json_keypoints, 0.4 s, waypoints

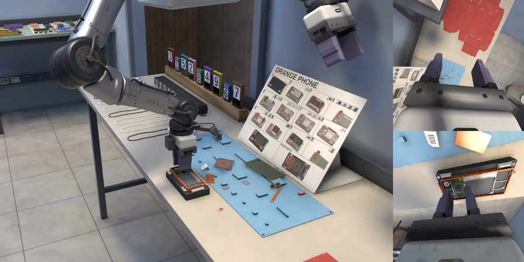R 207 -214 56, -1 0 -100, 97 -26 -1, 27. L 624 -116 442, 56 0 -83, -1 -100 -1, 63. Base. Camera 1060 -900 645, -69 60 -41, 66 75 0
{"right": {"points": [208.2, -214.7, 176.1, 184.4, -208.4, 56.3, 230.0, -220.5, 55.9]}, "left": {"points": [556.3, -116.1, 541.1, 623.3, -157.8, 441.6, 624.3, -74.7, 442.1]}, "base": [0.0, 0.0, 0.000]}

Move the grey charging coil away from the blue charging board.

{"right": {"points": [208.7, -214.8, 181.8, 185.0, -208.5, 62.0, 230.5, -220.6, 61.6]}, "left": {"points": [556.6, -116.1, 541.4, 623.4, -157.9, 441.9, 624.1, -74.8, 442.2]}, "base": [0.5, -0.1, 0.000]}
